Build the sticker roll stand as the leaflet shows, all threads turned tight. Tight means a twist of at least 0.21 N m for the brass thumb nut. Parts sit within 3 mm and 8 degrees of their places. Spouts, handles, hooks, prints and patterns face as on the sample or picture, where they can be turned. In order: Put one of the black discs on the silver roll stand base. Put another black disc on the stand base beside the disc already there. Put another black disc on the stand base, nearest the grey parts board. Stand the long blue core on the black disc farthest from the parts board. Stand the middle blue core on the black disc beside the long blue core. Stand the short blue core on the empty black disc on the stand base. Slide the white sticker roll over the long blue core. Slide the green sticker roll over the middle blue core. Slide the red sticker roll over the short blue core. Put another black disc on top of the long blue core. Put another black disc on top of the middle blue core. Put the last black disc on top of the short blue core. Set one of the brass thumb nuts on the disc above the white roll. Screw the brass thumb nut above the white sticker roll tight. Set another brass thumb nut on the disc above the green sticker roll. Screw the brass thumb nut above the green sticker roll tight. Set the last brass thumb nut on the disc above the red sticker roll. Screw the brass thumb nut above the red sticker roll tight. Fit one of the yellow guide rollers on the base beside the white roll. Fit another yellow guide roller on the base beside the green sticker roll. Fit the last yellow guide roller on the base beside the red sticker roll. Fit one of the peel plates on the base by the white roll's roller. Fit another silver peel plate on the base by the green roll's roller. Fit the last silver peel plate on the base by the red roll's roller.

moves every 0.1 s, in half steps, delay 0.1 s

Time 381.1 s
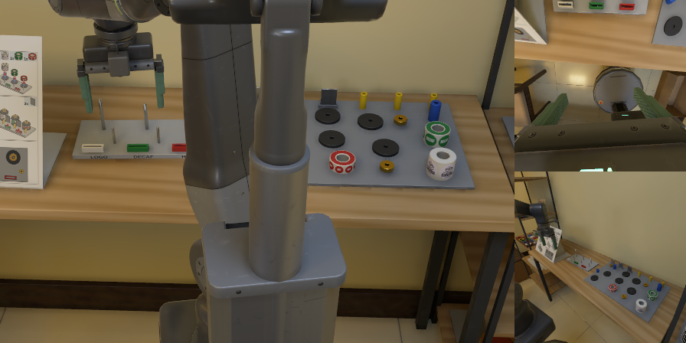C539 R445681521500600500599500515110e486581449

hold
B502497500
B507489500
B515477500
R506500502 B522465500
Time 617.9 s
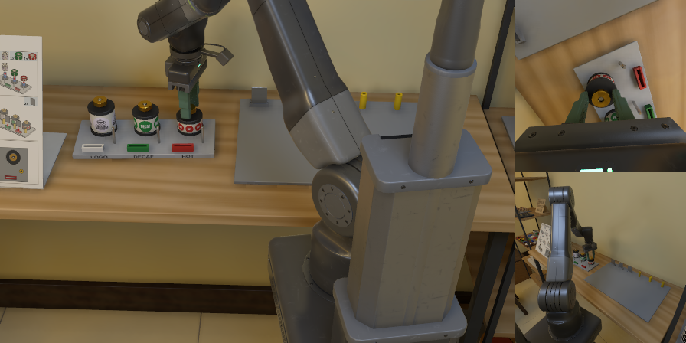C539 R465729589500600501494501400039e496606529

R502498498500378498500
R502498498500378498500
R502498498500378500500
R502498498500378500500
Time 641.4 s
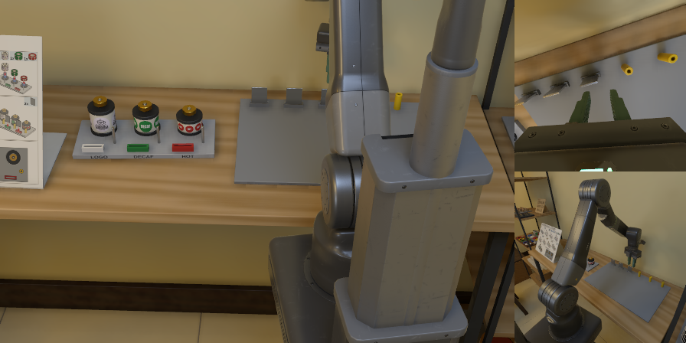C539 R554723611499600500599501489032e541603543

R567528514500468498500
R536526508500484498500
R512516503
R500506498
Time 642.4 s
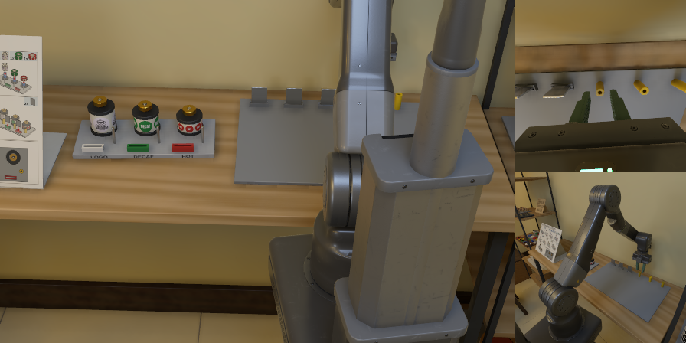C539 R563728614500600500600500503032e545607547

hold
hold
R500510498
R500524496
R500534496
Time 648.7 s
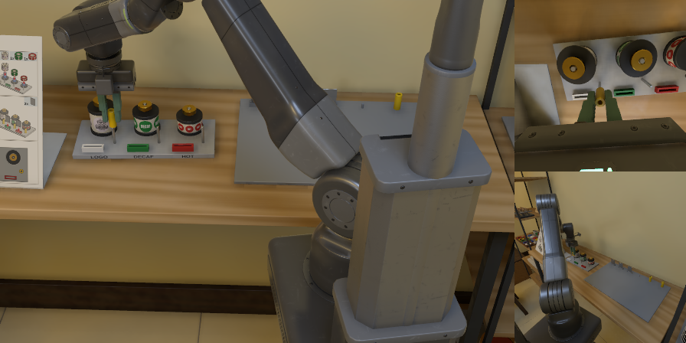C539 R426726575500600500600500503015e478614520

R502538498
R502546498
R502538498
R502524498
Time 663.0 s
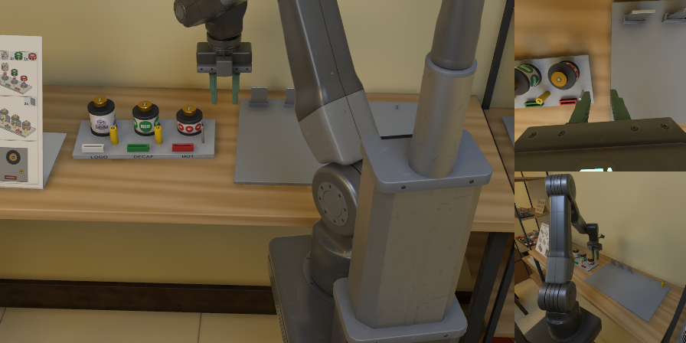C539 R491719585500600500600500504032e513595523

R626500530
R626498530
R626498530
R626498530
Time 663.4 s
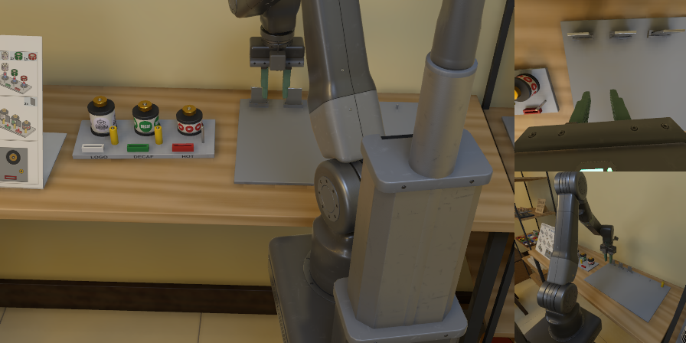C539 R518719592499600500600501504032e525594527

R626500530
R627500528
R626498530
R624498529
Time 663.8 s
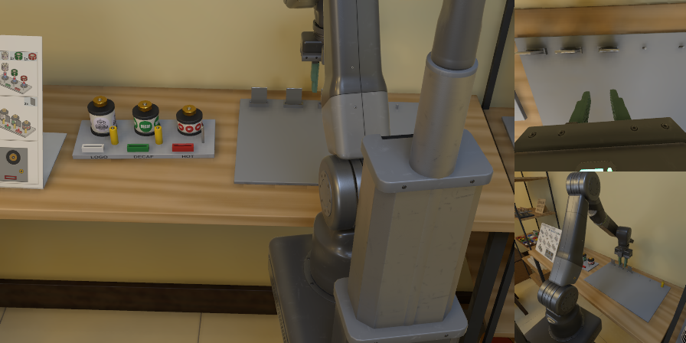C539 R545719598499600500600501504032e537596532

R624500529
R624500529
R626500530
R625500527
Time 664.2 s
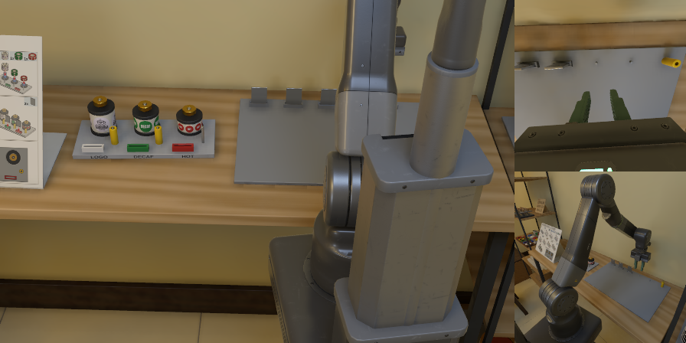C539 R572719605499600500600501504032e549600538

R623504527
R620512529
R605524524
R579538519
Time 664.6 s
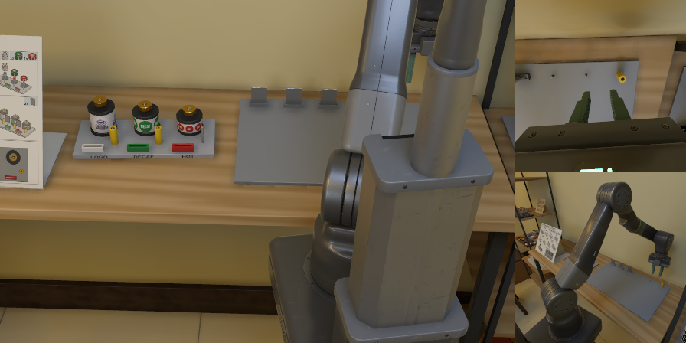C539 R597722611499600499600501504032e563608545

R548536509
R520526503
R504510500
R498502500
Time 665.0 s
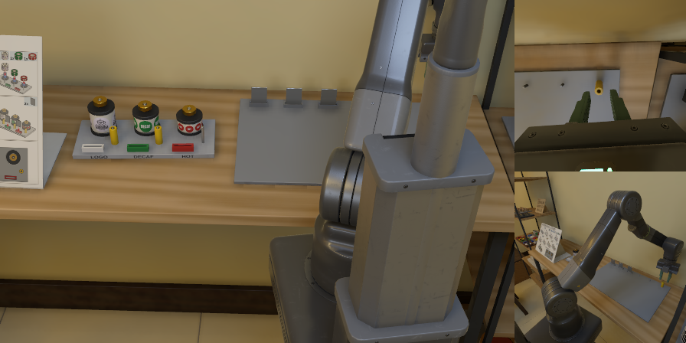C539 R604728613500600499600500504032e567612549

hold
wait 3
R494498496
hold
R496498498
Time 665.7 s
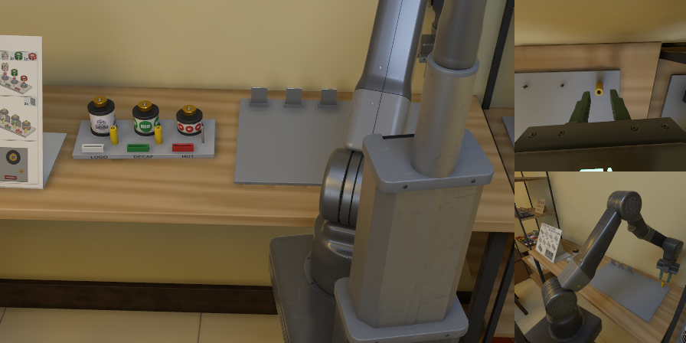C539 R603728612500600500600500504032e566612549

hold
hold
R498510498502502500500
R498524498
R498534498
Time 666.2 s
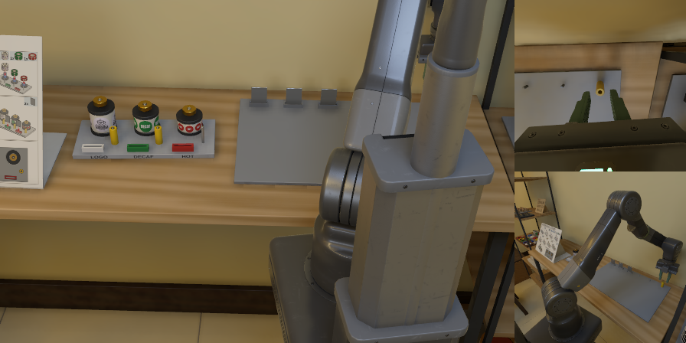C539 R603730613500600500600500503032e567613550

R498534498
R498526498
R498516498
hold
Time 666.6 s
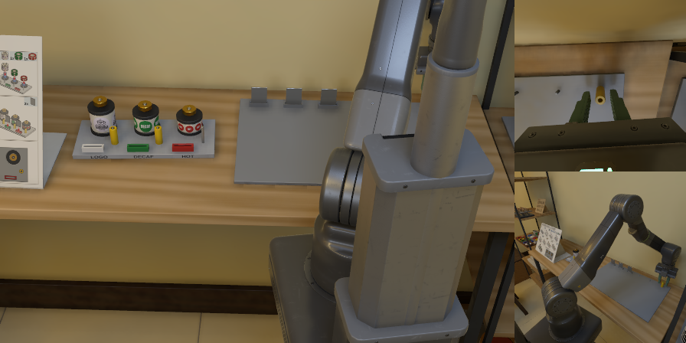C539 R603736613500600500600500503032e568616553

R498500498
hold
hold
R500498498500500498468
hold
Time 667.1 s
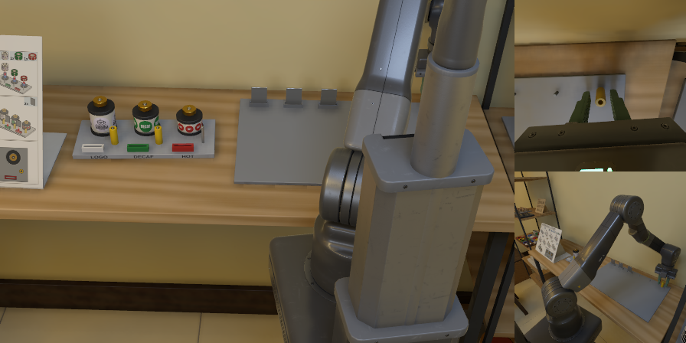C539 R603737612500600500600500503032e567616553

hold
hold
hold
hold
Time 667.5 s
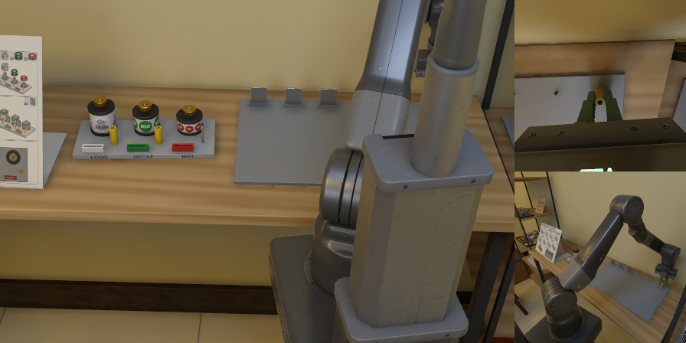C539 R603737612501600500600499503015e567616553

R498494498
R498490498
R496474498
R494450498
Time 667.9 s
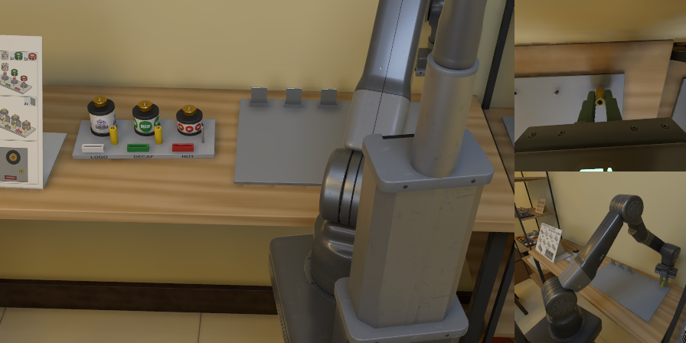C539 R603735612501600500600499503015e567615552

R478430493
R453424485
R423436477
R400456470
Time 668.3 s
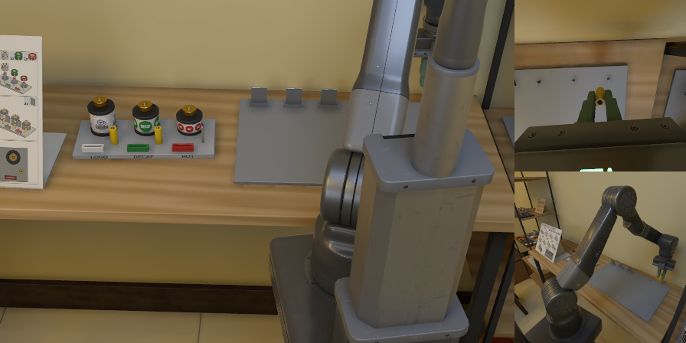C539 R594721610501600501600499503015e560606543

R386476465
R380490465
R378498465500500502500
R378500465
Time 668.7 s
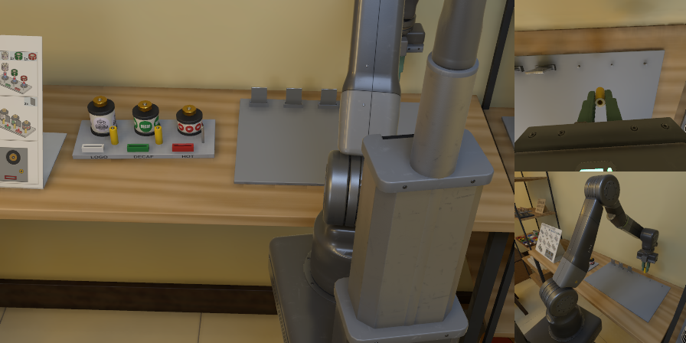C539 R569718603501600501600499503015e548598536

R378498465
R380498465
R380498465
R380500465
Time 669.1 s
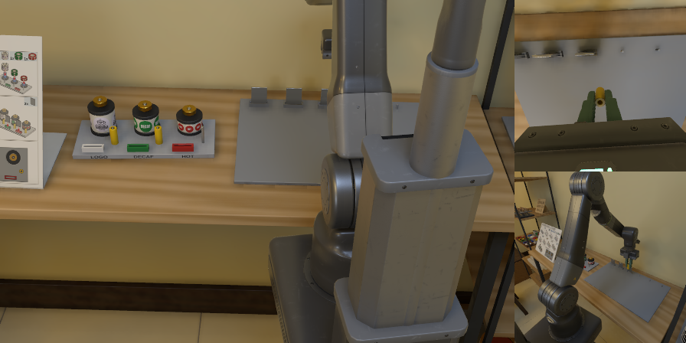C539 R543718596501600501600499503015e536594529

R380498465
R380498465
R380498465
R380500465
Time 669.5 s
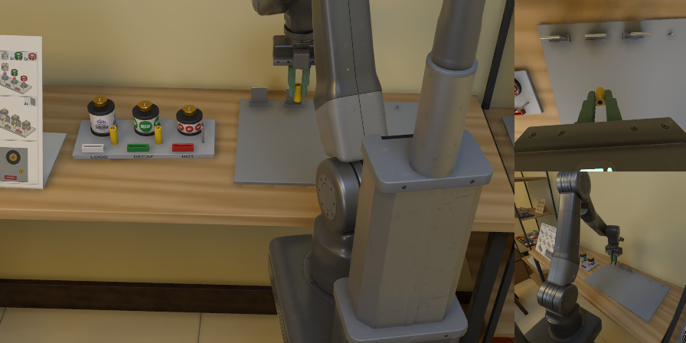C539 R517718589501600501600499503015e524593524

R380498465
R380498465
R382500467
R384502467
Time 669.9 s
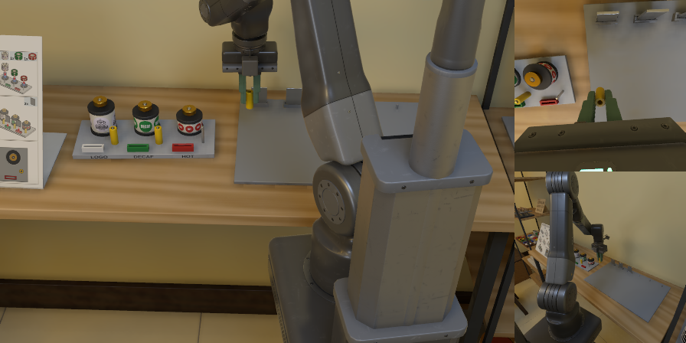C539 R492718582501600501600499503015e513594519

R396508470
R417518475
R449522483
R476516493
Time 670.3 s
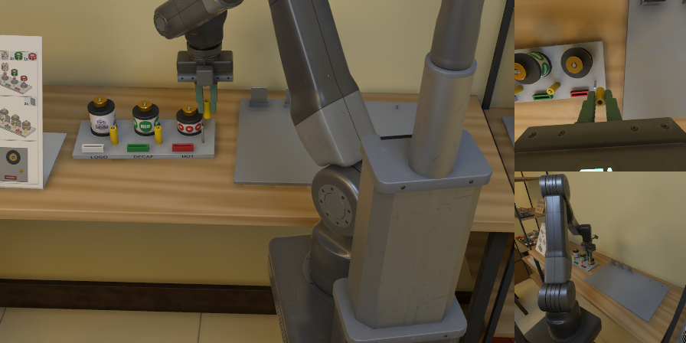C539 R474721576501600501600499503015e504597518

R494508498
hold
hold
hold
hold
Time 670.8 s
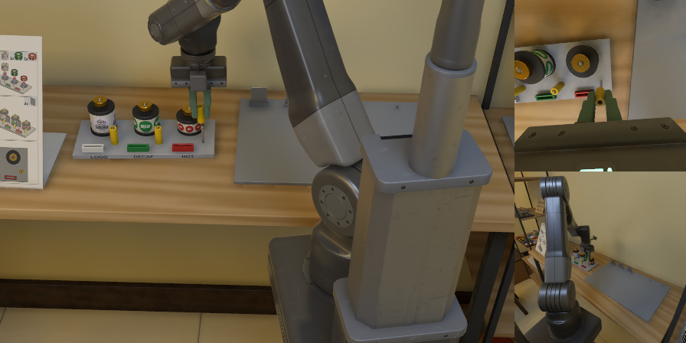C539 R473723576500600501600500503015e503597519

R504500500
R506500500
hold
R504498498
hold
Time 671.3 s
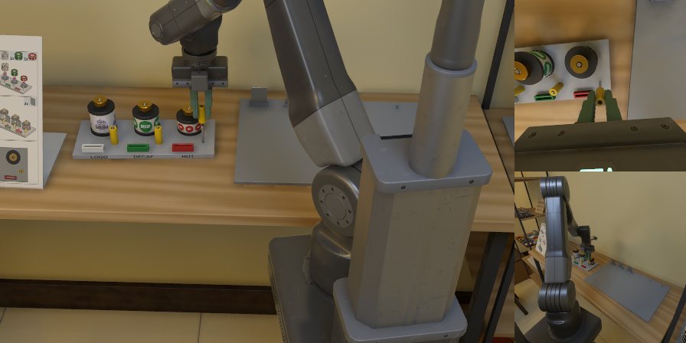C539 R473723576500600501600500503015e503597519

hold
R502508496
R500518494
R500524496
R502528498
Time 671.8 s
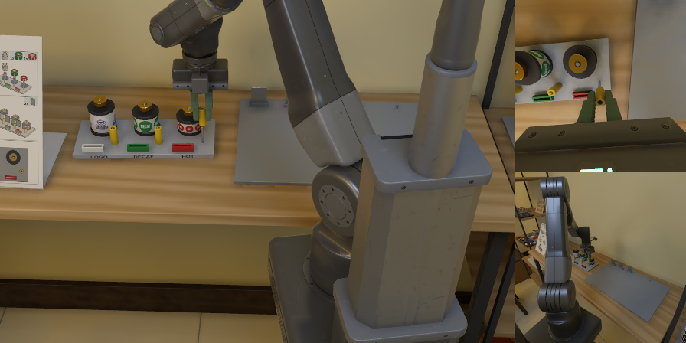C539 R473725576500600501600500503015e502599520

R502538498
R502546498
R502538498
R502524498
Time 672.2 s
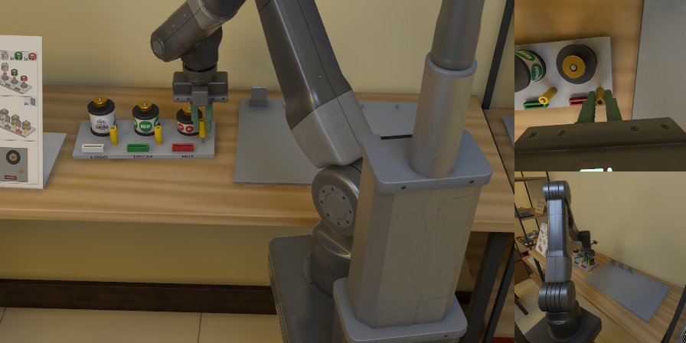C539 R473734576500600501600500503015e498603524

R502510498
hold
hold
R502498498500500500517
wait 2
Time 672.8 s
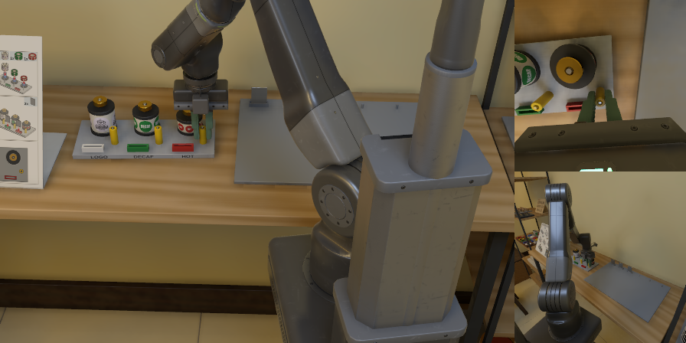C539 R473736576500600501600500503015e497603525

hold
hold
hold
R502496498
R502492498
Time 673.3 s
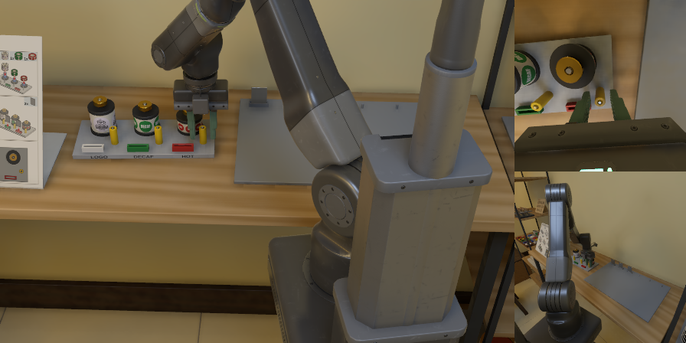C539 R473736576500600501600500503032e497603525

R502478498
R502458500
R508446506
R517446517
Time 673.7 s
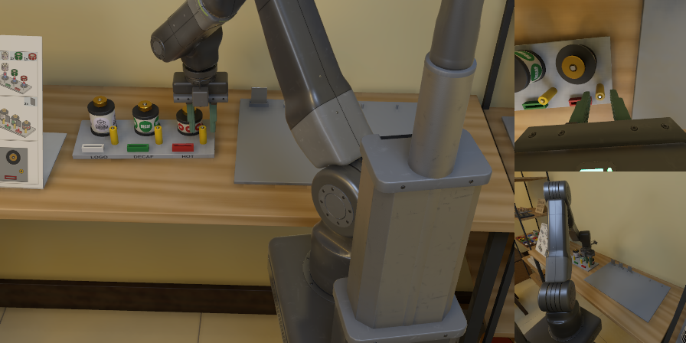C539 R474729576500600501600500503032e501600522

R534456540500500500520
R552470565500502500500
R567484584500504500500
R575494593500504500500
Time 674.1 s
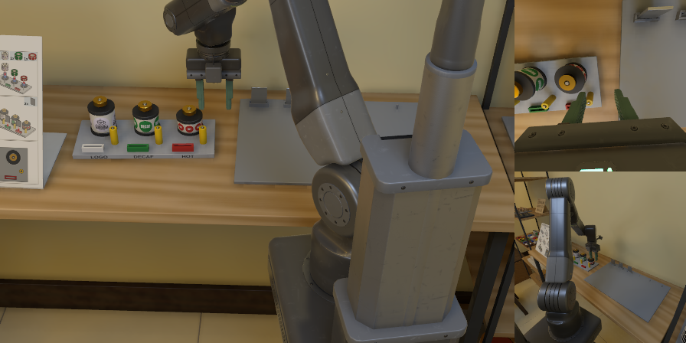C539 R483722589500600500600500502052e507599526

R577498595500504500500
R575500593500504500500
R565504580
R552512563502502500500
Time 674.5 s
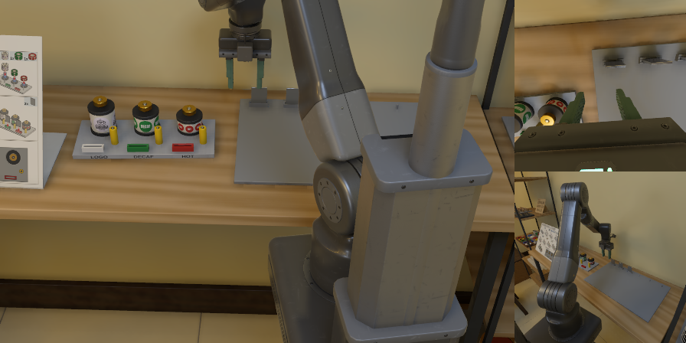C539 R498722609500600500600500499052e514605538

R536516542
R517516519
R506508504
hold
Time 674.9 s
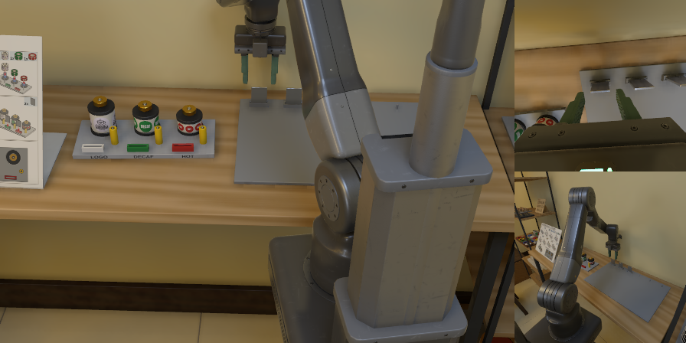C539 R503726615500600500600500499052e515608543

R500500498
hold
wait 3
R500498496
hold
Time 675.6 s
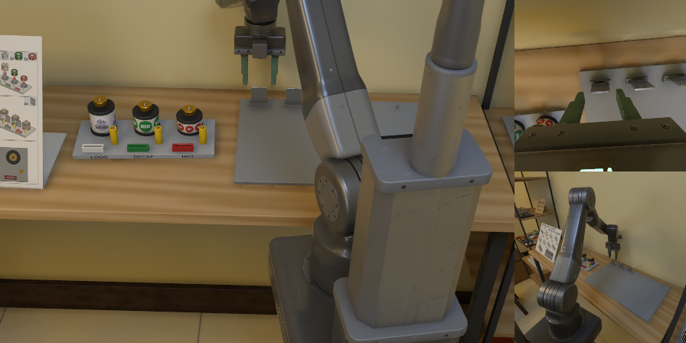C539 R503726614500600501600500499052e515608543

R500498498
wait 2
R500512498
R500526498500502500500
R500534500
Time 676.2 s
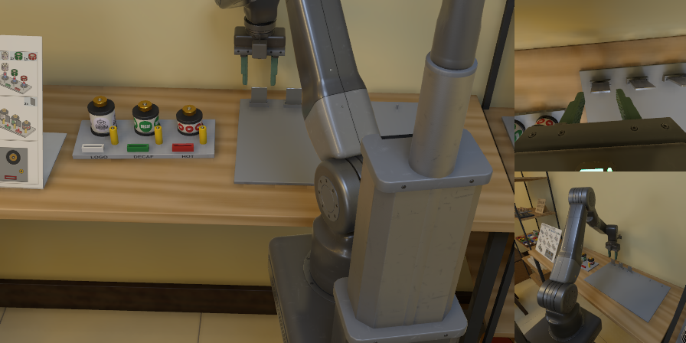C539 R503728614500600500600500499052e514610544

R500532500500500500500
R502526498
R502516498
R502506498
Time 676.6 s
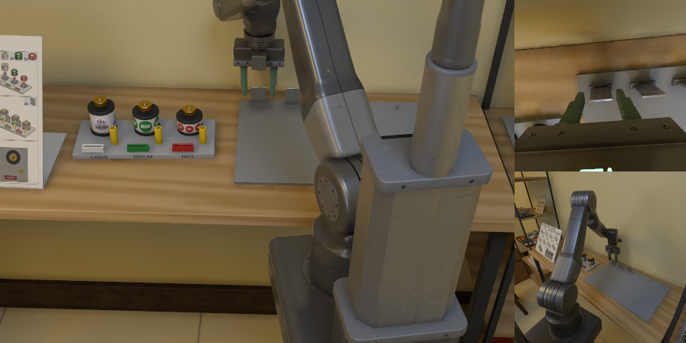C539 R503734614500600500600500498052e513612547

R500502498
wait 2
R502498498500500500460
R502498498500500500460
R502498498500500500460
hold
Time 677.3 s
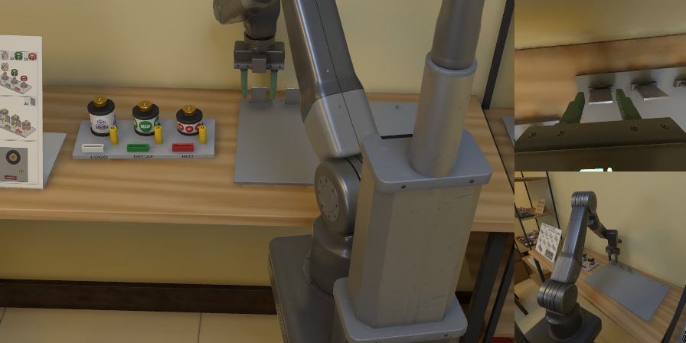C539 R503735614500600500600500498052e513613547

R500498500
R500498500500500500465
hold
R500494498
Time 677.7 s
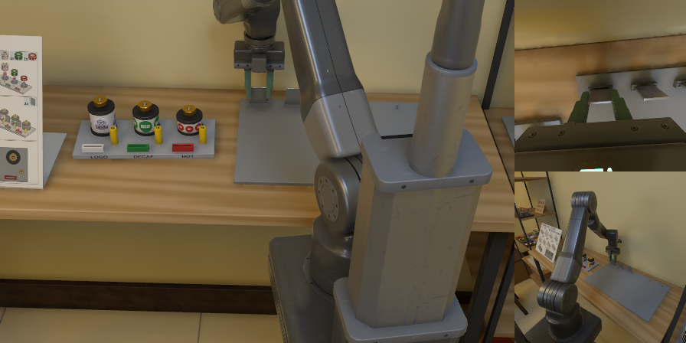C539 R503735615500600500600500498035e513613547

R500482498
R500458498
R498432498
R490412491
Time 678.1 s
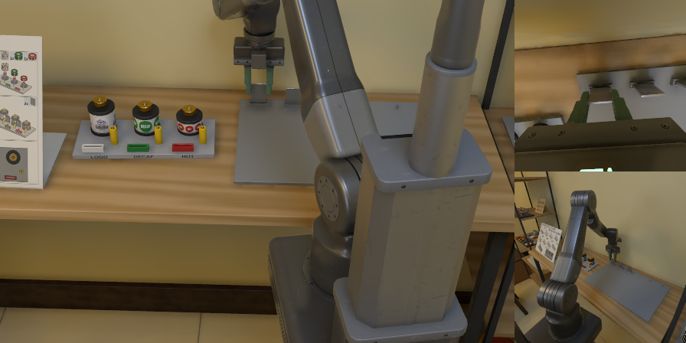C539 R503729615500600500600500498035e515609543

R473408482
R444424467
R417446453500498500500
R397472444
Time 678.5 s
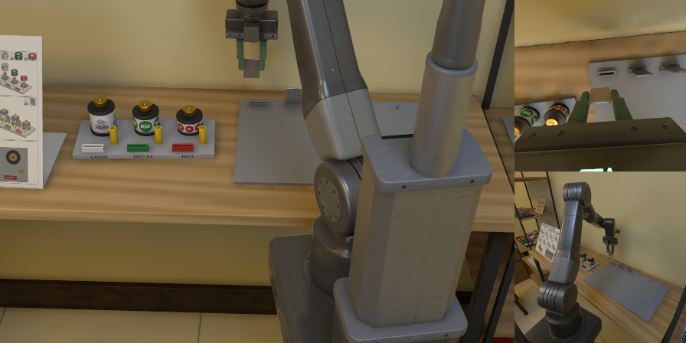C539 R494712610500600500600500498035e513602533

R389488439500498500500
R388498437
R390498437500498502500
R390498437500496502500
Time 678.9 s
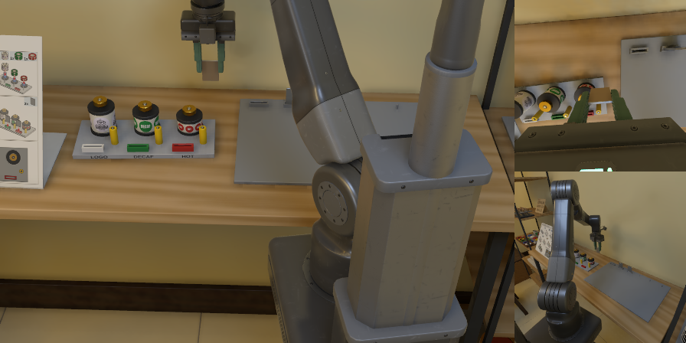C539 R470710597501600501600499500035e503601525

R390498437
R388498437
R389500439498498502500
R389502439
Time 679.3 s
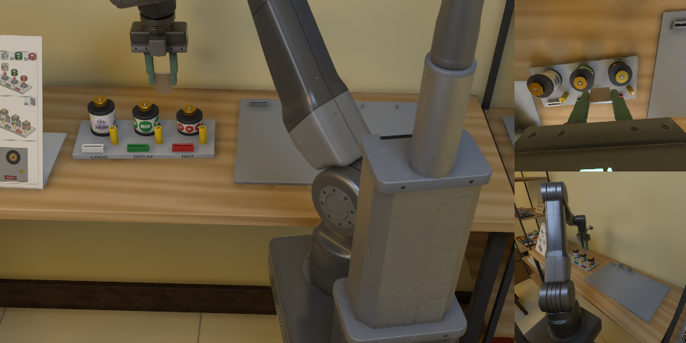C539 R446710584501600501600499501035e492603519

R391506439500498502500
R395522440
R407538446500498500500
R432552462
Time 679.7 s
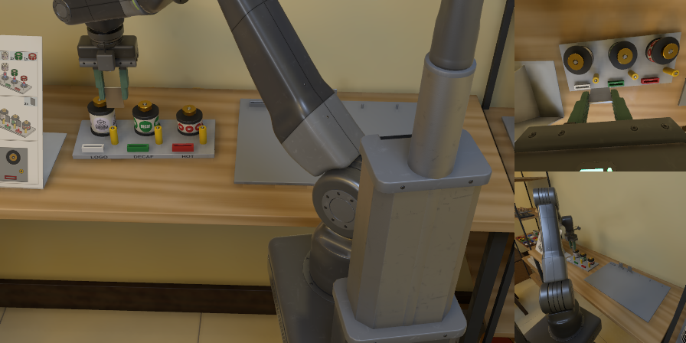C539 R423713572500600500600500503035e479610515

R459556478
R485542489
R498522496
hold
